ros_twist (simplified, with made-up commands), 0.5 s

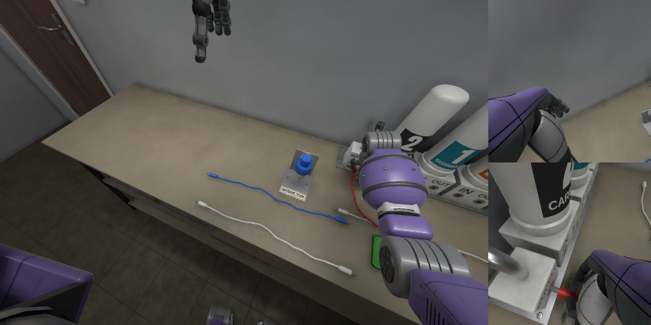R 611 -271 35, 43 35 -83, -20 -86 -47, 0, tips 17 36 106, 18 58 109, 6 45 62, -10 43 55. L 459 152 472, 0 0 -100, -100 0 0, 96, tips 15 12 123, 21 -106 124, 4 -106 125, -13 -107 122. Base. Head 14 52. Camera 129 18 589, 60 15 -79, 24 -97 0

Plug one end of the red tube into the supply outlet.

right_twist: {linear: {x: -0.015, y: 0.003, z: -0.003}, angular: {x: 0.00, y: 0.01, z: 0.00}}
right_gripper: {position: 0.000}
right_thumb: {thumb_x: 0.000, thumb_y: 0.000, thumb_z: 0.000}
right_index: {index_x: 0.000, index_y: 0.000, index_z: 0.000}
right_middle: {middle_x: 0.000, middle_y: 0.000, middle_z: 0.000}
right_ring: {ring_x: 0.000, ring_y: 0.000, ring_z: 0.000}
left_twist: {linear: {x: 0.000, y: 0.000, z: 0.000}, angular: {x: 0.00, y: 0.00, z: 0.00}}
left_gripper: {position: 0.096}
left_thumb: {thumb_x: 0.000, thumb_y: 0.000, thumb_z: 0.000}
left_index: {index_x: 0.000, index_y: 0.000, index_z: 0.000}
left_middle: {middle_x: 0.000, middle_y: 0.000, middle_z: 0.000}
left_ring: {ring_x: 0.000, ring_y: 0.000, ring_z: 0.000}
cmd_vel: {linear: {x: 0.000, y: 0.000}, angular: {z: 0.000}}
head: {pan: 0.00, tilt: 0.00}
